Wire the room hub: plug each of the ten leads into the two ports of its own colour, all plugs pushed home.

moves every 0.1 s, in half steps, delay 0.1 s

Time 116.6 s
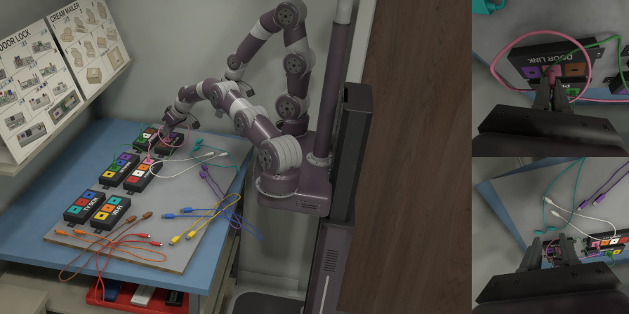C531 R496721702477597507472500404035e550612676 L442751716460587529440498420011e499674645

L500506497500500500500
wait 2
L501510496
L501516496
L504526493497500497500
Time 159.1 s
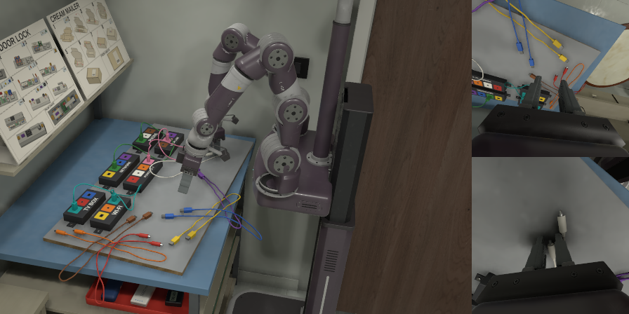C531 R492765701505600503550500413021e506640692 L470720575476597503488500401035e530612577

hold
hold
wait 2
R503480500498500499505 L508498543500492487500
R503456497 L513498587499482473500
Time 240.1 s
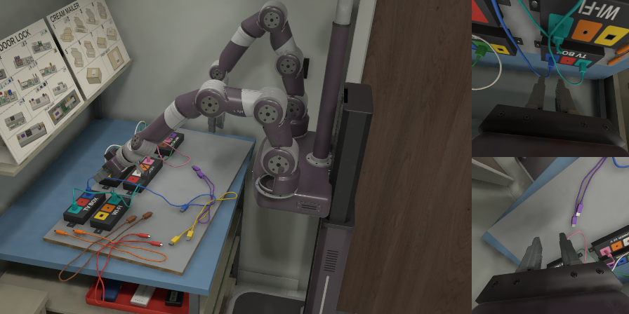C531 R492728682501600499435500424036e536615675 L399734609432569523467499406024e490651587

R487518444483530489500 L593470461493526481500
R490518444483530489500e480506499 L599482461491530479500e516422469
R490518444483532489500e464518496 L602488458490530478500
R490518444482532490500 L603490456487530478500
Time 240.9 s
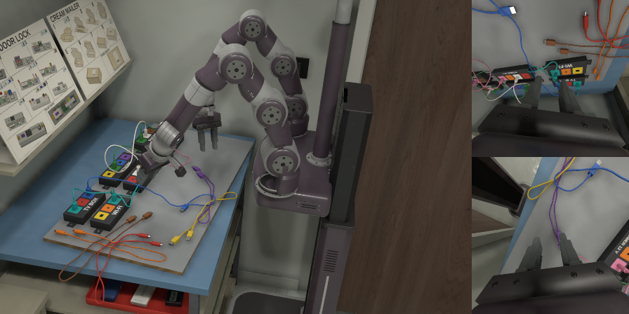C531 R487736658512595472407501462036e519623673 L441724590465588531433499426036e504621576

R486516446479532497500 L583490458487482484500
R486516446479532497500 L564492468490472487500
R483514446480530499500 L548494475493466489500
R481514445479530500500 L539496478495464490500
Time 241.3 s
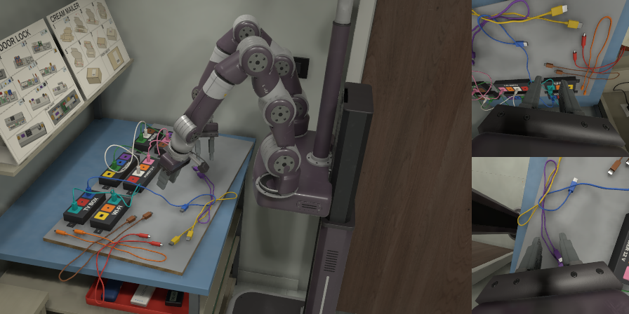C531 R484740645507590457401501486036e514627671 L457722582470593520445500417036e516615575

R481514445479532500500 L537496479495464490500
R482514448479532503500 L537494479495464490500e533496504
R482514448479532503500e483524486 L538494480496464492500
R482514448478532505500 L540494481498464490500
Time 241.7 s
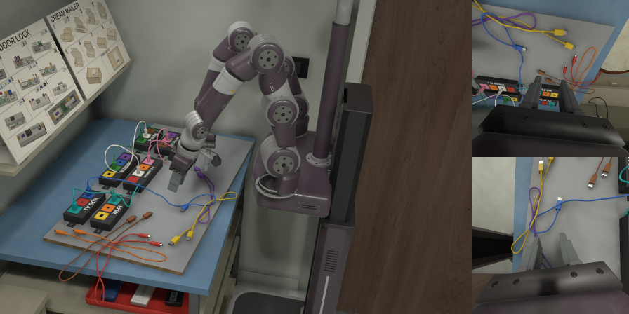C531 R480744633496583444400501509036e510632668 L465721577473596509469500405036e524613577

R480514449479532506500 L534494482498466490500
R479520451481532507500 L522498490498478496500
R481524452482530509500 L508498496498492499500
R486534467486524507500 L503498500
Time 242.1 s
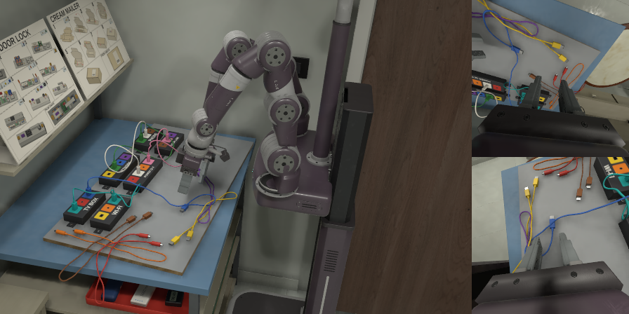C531 R476749622479574436405501532036e507638663 L470721575476597503489500401036e528611577

R490538484493514505500
R495524493497508503500
R500508500
R502500501499500502500
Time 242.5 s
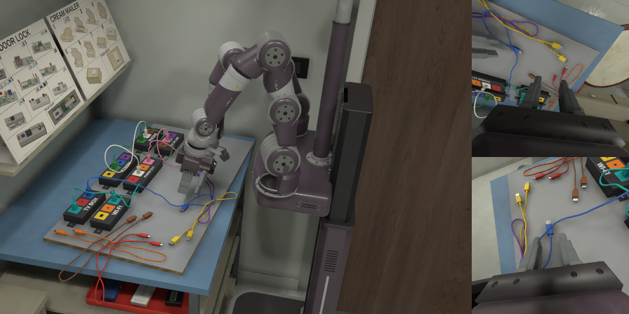C531 R474755618471570435409501541036e504646659 L470721574476597502489500401036e528611577

hold
hold
R500508494502500501477
R497516485
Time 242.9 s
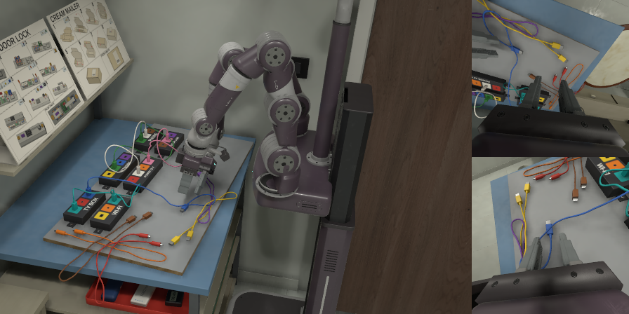C531 R474755618471570434409500541036e504647659 L470720574476597502489500401036e528611577

R497518485
R498520487500498500500
R499522492
R501522496
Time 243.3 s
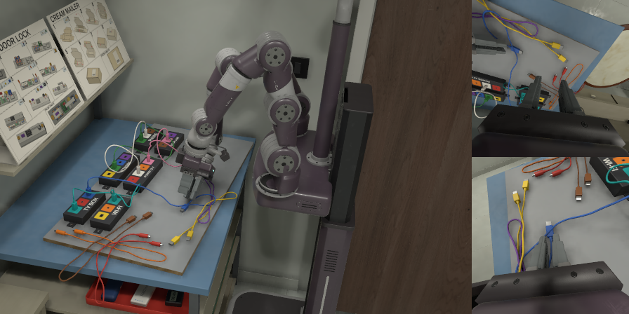C531 R473760614472570434408500540013e502651656 L470720574476597502489500401036e528611577

R501516498
R502508501
hold
R502500501
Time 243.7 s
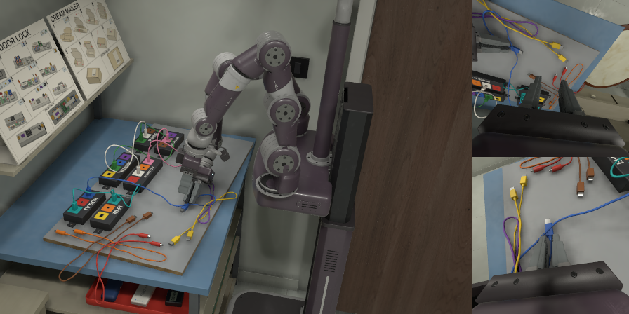C531 R472763614472570434408500540013e500654655 L470720574476597502489500401036e528611577

R503500500499500502487
hold
R502500501
hold
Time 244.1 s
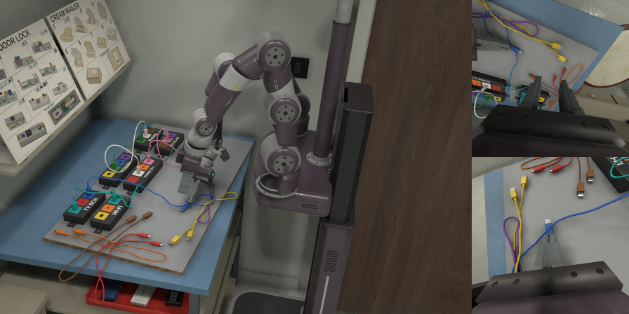C531 R473763614471569434408500540001e500655655 L470720574476597502489500401036e528611577

hold
hold
R499500510503508500505
R497500519501516498500
R495500522500520500505
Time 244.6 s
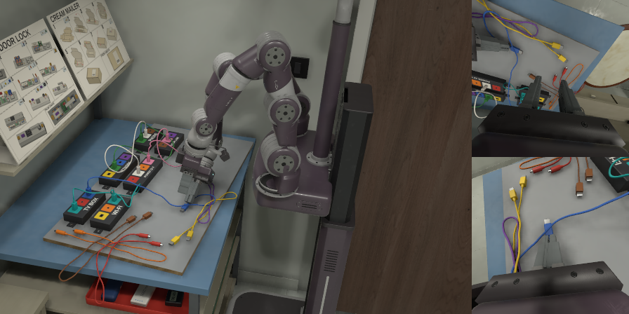C531 R472763615470570435409500542002e501654655 L470720574476597502489500401036e528611577

R493500523500522500500
R495500525500522500500
R496498523500522500500
R495498522502522501500
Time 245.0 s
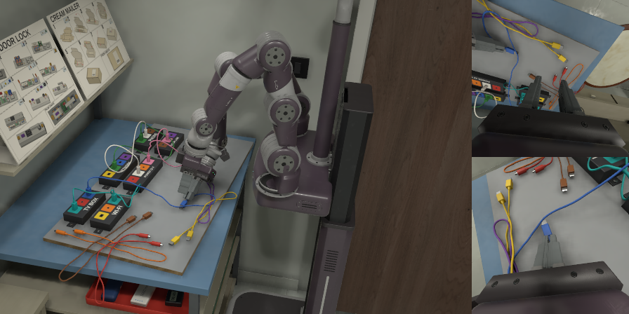C531 R471763619460570440417500556002e502654656 L470720574476597502489500401036e528611577

R494498519502520501500e517500499 Le500500500
R500498513500512500500e514500502
hold
hold
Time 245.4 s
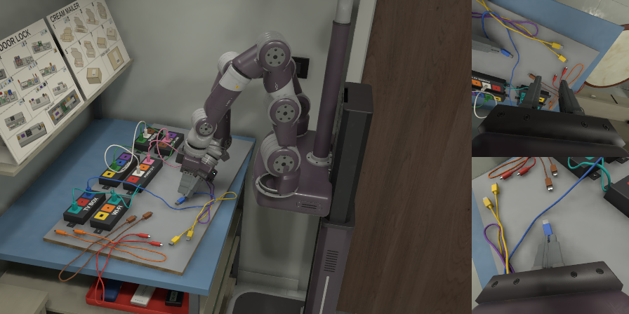C531 R470763623452570446425500566002e505654656 L470721574476597502489500401036e528611577

R500500500
R500500500500500500518
hold
hold
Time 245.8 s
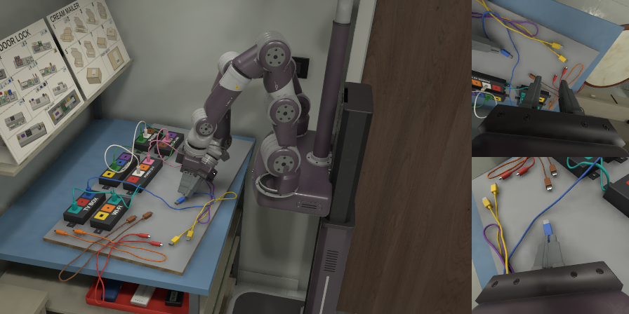C531 R470764623452570447425500566008e504654656 L470720574476597502489500401036e528611577

hold
R502496501
R502488501
R503480500499500502500
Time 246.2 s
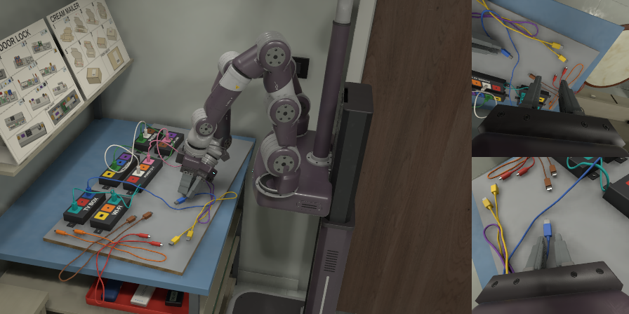C531 R469763623452570447425500566020e505654656 L470720574476597502489500401036e528611577

R501478498497500503500e519488506 Le498500499
R500478497495500506515e518490507
R497474495491500508500e511496509
R497474495489500509500e513498509 Le503500500
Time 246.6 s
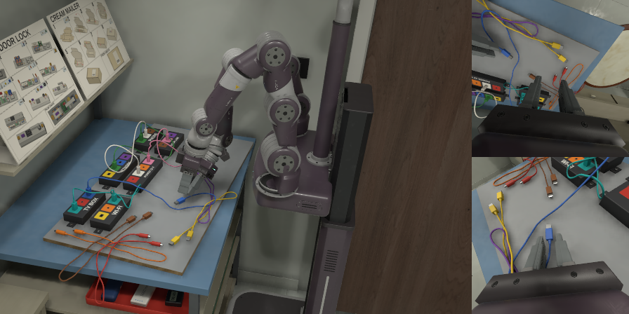C531 R469758622450567445425499566035e508651657 L470720574476597502489500401036e528611577

R497482497492500506500e509502508
R498492499e509502505 Le500498500
R500496500499500502500
R503498500
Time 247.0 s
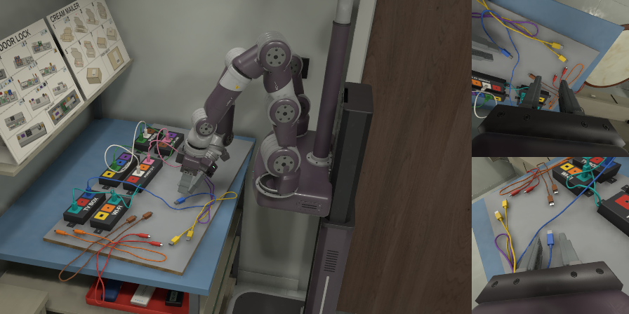C531 R468755622448562442425500566035e510651659 L470720574476597502489500401036e528611577

hold
hold
R495512490500504500489
R488524480500506500500e504528480 Le500498500
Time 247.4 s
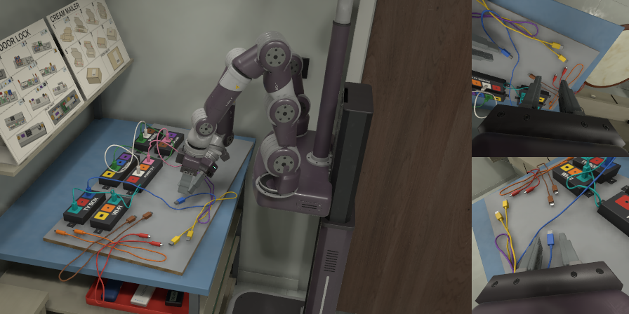C531 R468756621447562442426500567033e510651659 L470720574476597502489500401036e528611577

R488532480500506500500e508536481 Le500498500
R492532485500506500500e506536487 Le500498500
R498522493e502526491
R501510498e504514498 Le502500501
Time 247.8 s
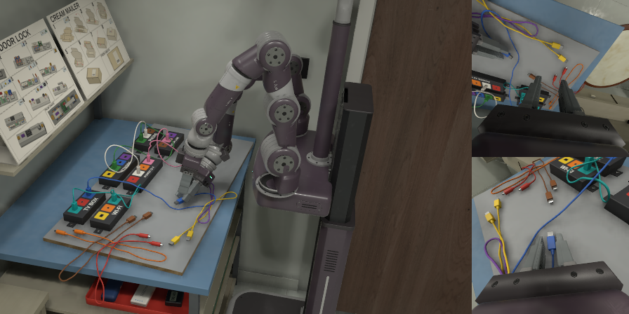C531 R466763617445562444429500570024e511658655 L470720574476597502489500401036e528611577

hold
R503502503500500500500
hold
R502502501500500500475
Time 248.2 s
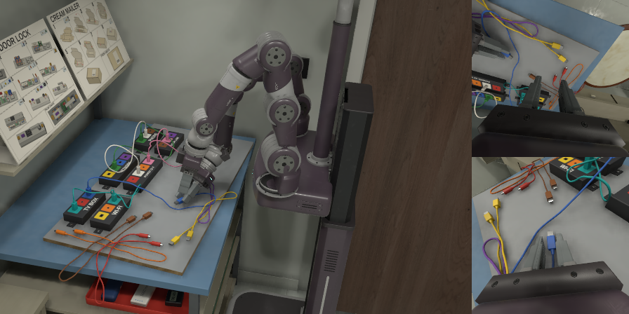C531 R466763617445561444429500570024e512660655 L470720574476597502489500401036e528611577

hold
hold
hold
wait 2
R503482503501500498505e515484504
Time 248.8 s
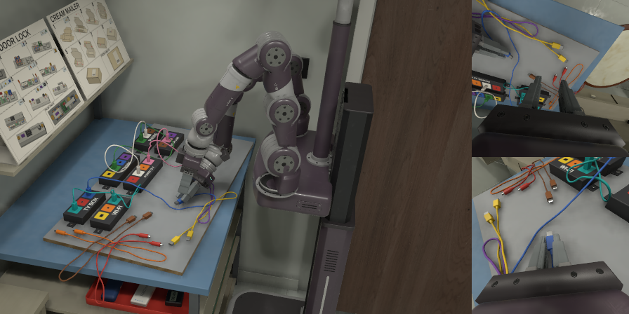C531 R466763617445561444429500570015e512660655 L470720574476597502489500401036e528611577

R503458503e531462510
R499428504504494495500e537436518 Le497500500
R496414507508486494500e530420523 Le501500498
R491430513512480489500
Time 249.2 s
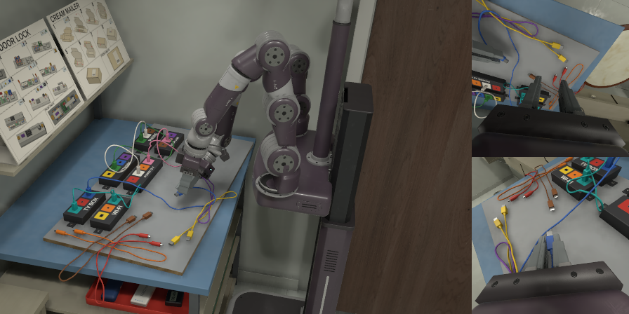C531 R465752618448564443427500568015e517652657 L470721574476597502489500401036e527611577

R484454518516474487500
R481476523519470487500
R482488524519470487500
R482490524519472490500
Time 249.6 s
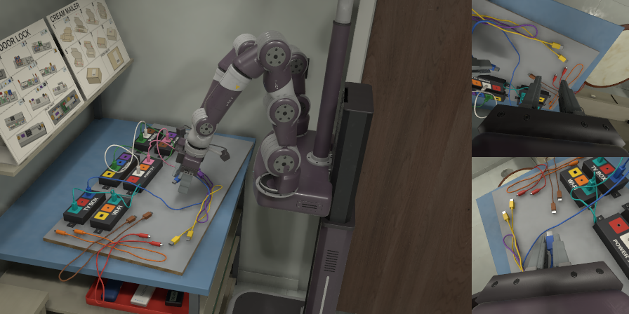C531 R462744622465575443414500552015e516640661 L470720574476597502489500401036e528611577

R485490524521472491500
R485490524521472491500
R485490524522472493500
R485492524522472493500
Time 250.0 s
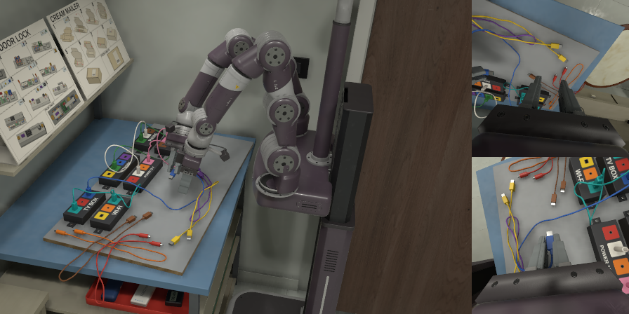C531 R457741627483585449405500532015e508636663 L470720574476597502489500401036e528611577

R484492525522470495500
R484490528524470497500
R484488528524472497500
R482488527523472498500
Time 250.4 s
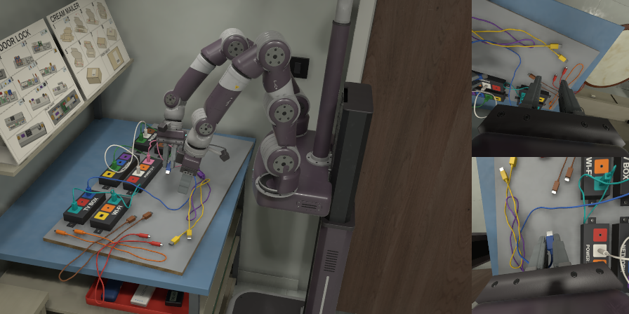C531 R453740632496592462401500511015e504636662 L470720574476597502489500401036e528611577

R481490526523472501500
R481490526523472501500
R481488526523472501500
R479488527523472504500
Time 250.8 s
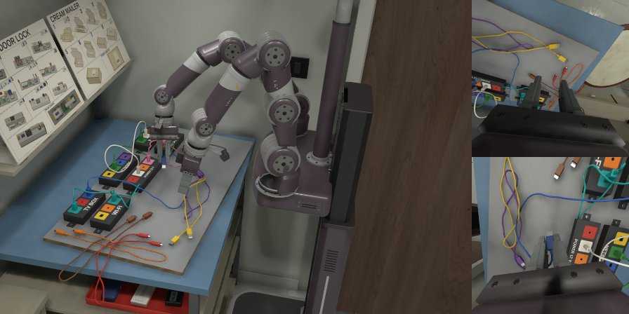C531 R448737638503598478401500489015e501638661 L470720574476597502489500401036e528611577

R477490527522472505500
R478492526523472507500
R478492526522470508500
R476492525521470510500
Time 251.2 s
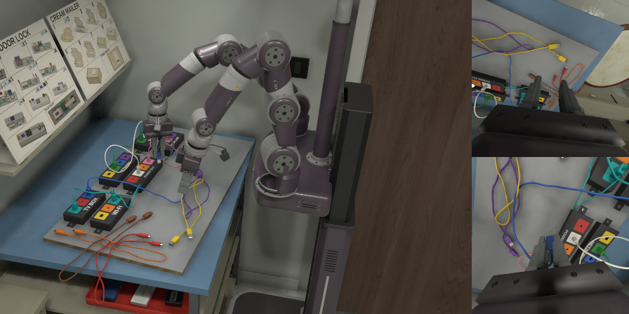C531 R443736644502600496406500467015e499640658 L470720574476597502489500401036e528611577

R477492527521472510500
R475492526519472511500
R475492526519472511500
R475492526518472513500
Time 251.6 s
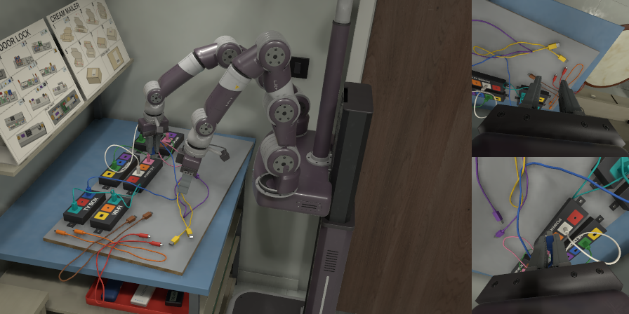C531 R437734649493599510415500447015e499641657 L470720574476597502489500401036e528611577

R475492523518472513500
R473490522518472516500
R473490522517472517500
R474492525517472517500
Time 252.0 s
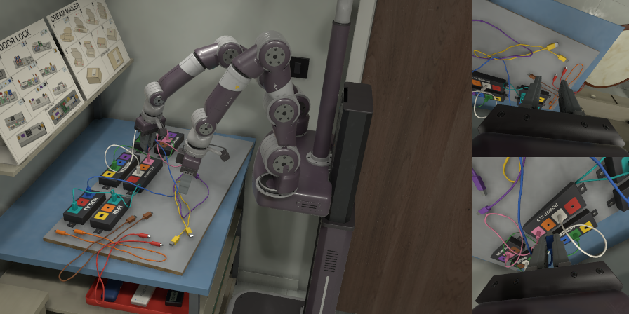C531 R430733654480596520429500430015e499641656 L470720574476597502489500401036e528611577

R474490525514472517500
R472490524513472519500
R471490522513472519500
R472490521512472520500
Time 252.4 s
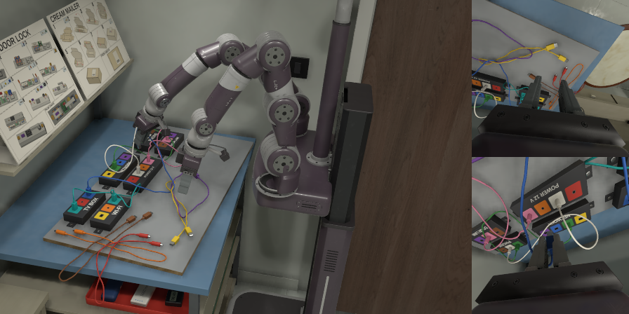C531 R424732659463590524446500416015e501639657 L470720574476597502489500401036e528611577

R472494521510472522500
R469508521510474522500
R468526520509474521500
R467556517505482512500
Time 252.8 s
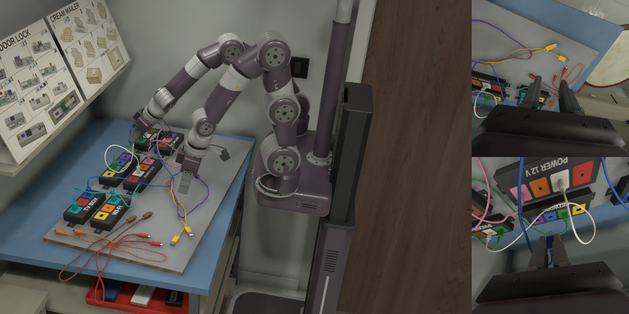C531 R416733663445581520465500406015e501640660 L470720574476597502489500401036e528611577

R464574514
R461552514500498503500
R463518513
R477498509
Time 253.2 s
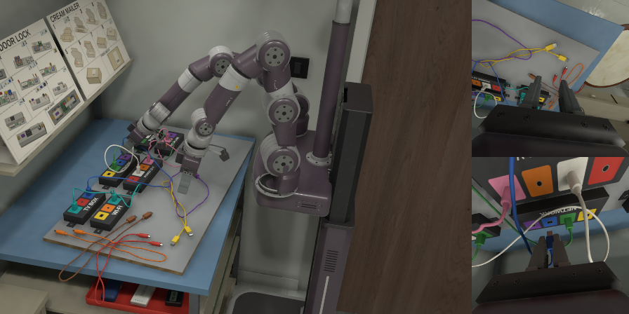C531 R408745666441579518472500404015e495652662 L470721574476597502489500401036e528611577

R493496505
R500496503
hold
hold
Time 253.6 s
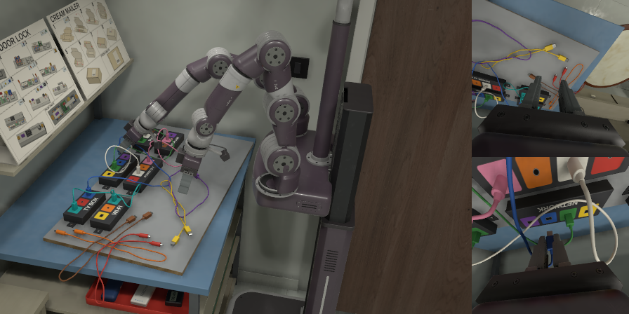C531 R406745667440578518471500404015e493653663 L470720574476597502489500401036e528611577

hold
hold
hold
hold
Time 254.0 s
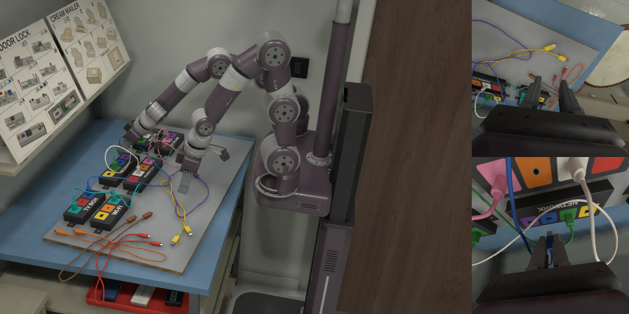C531 R406745667440578518471500404015e493653663 L470720574476597502489500401036e528611577

hold
hold
hold
hold
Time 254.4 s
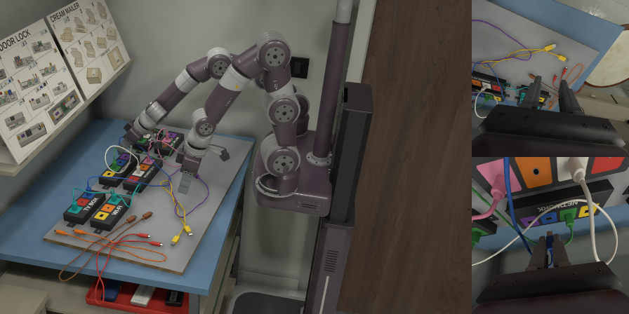C531 R406745667440578518471500404015e493653663 L470720574476597502489500401036e528611577

hold
hold
R501512498502502504490
R501526498504504508500
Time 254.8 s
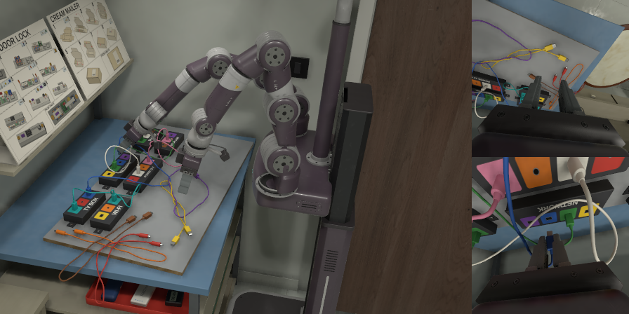C531 R406745667440578518471500404015e493653663 L470720574476597502489500401036e528611577

R501532498507504511500
R503528497505502510500
R503522497503502505500
R503512500
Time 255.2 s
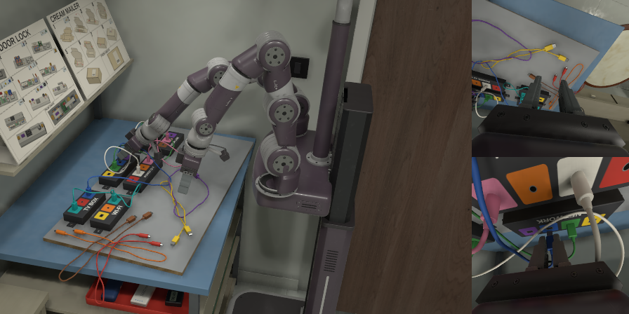C531 R406752666436573523469502405014e494661661 L470720574476597502489500401036e528611577

R502508501
R502506501
R500508503
R500510503
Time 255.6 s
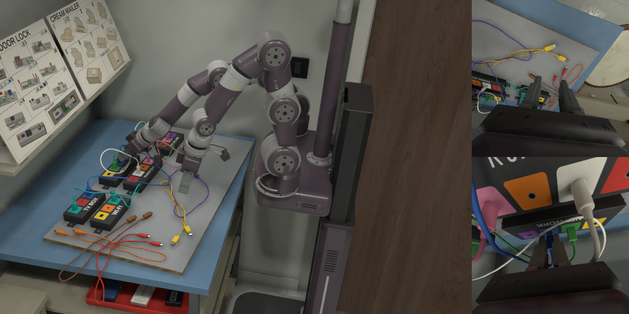C531 R406753666436573523468502405014e494663660 L470720574476597502489500401036e528611577

hold
hold
hold
hold
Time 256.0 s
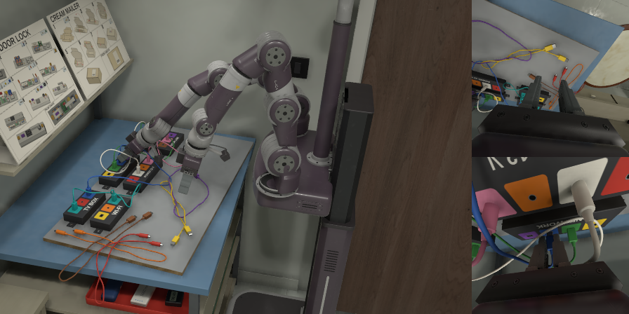C531 R406754666435573523468502405015e494664660 L470720574476597502489500401036e528611577

hold
R497516503
R500524503500500497500
R503536503
R506546502498500493500
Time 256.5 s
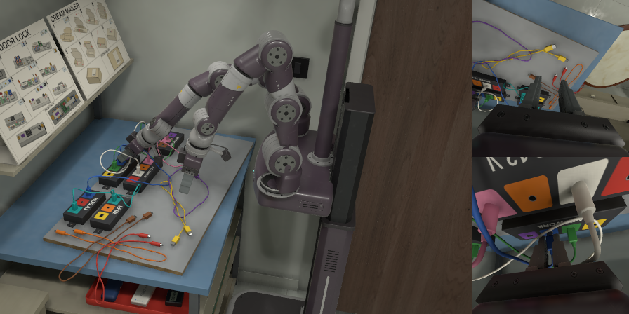C531 R406754666435572523468502405015e493665660 L471720574476597502489500401036e528611577

R507552504496500489500
R509556505
R493504502500500500500
hold
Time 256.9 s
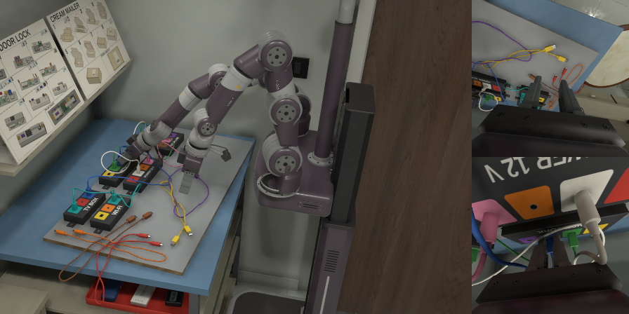C531 R406757666435572522469501405015e493667661 L471721574476597502489500401036e527611577

hold
hold
hold
R493486502502500504510
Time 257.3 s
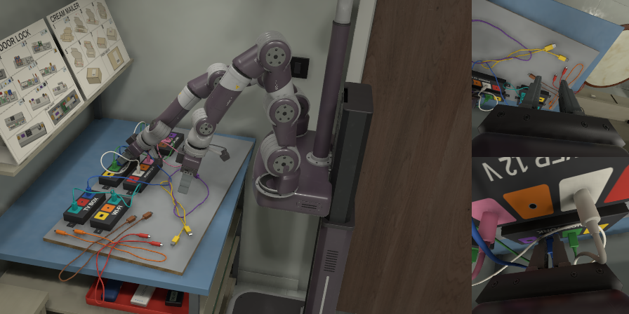C531 R406756666435573523468501405014e494666660 L470720574476597502489500401036e528611577

R493486502502500504509
hold
hold
R504494498
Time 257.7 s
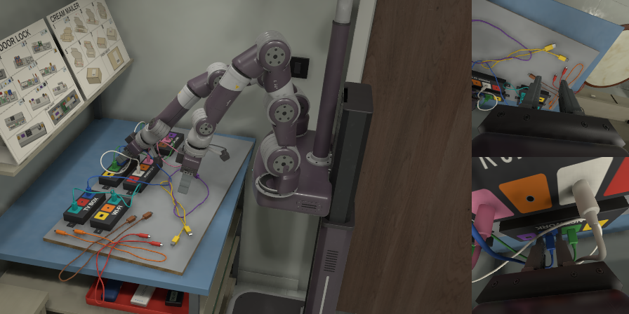C531 R405755666435572523468501405023e494665660 L470720574476597502489500401036e528611577

R511486496
R520478496
R524476494
R524476494500500500503
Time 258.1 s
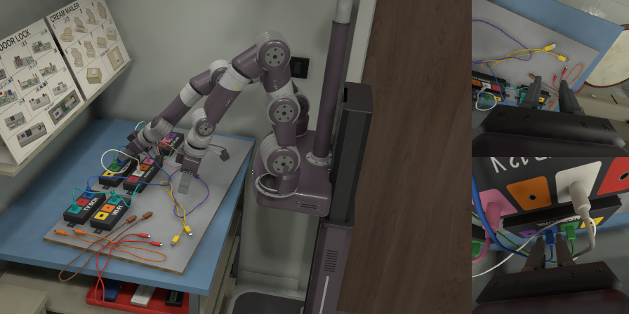C531 R408752665434572523468502405023e496663660 L470720574476597502489500401036e528611577

R522476493
R518480494
R513490498
R506496500
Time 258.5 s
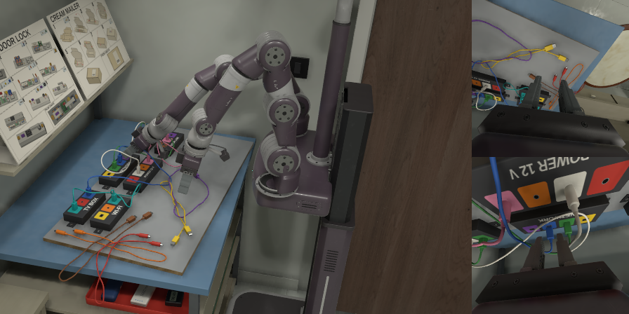C531 R412747664434572523468501405026e500658660 L470720574476597502489500401036e528611577

hold
hold
R486494507500498503500
R471492515502498504500
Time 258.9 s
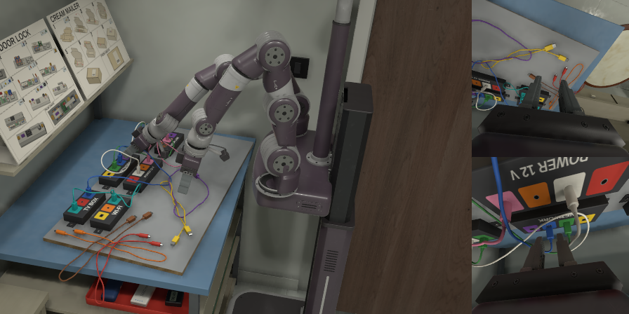C531 R411747664434572523469502405026e500658659 L470720574476597502489500401036e528611577

R467500517502498504500
R468506512
R479506509500498503500
R492504504
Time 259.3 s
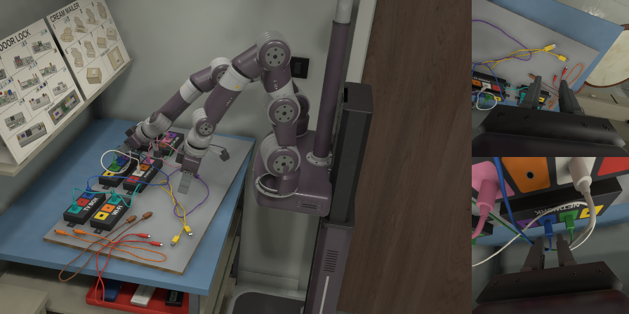C531 R404748667432570523470502405026e496661661 L470720574476597502489500401036e528611577

R499498502
hold
R502498501500500500490
R502498501500500500490
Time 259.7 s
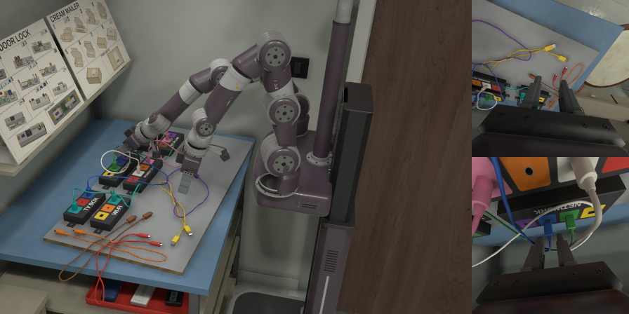C531 R404748667432570522470502405026e496662661 L470720574476597502489500401036e528611577

R502498501500500500490
hold
R503498500499500502484
hold
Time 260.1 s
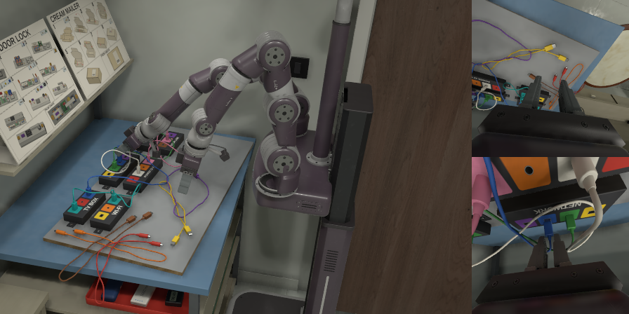C531 R403748667432570522470502405006e495662661 L470720574476597502489500401036e528611577

hold
R499500502
hold
hold
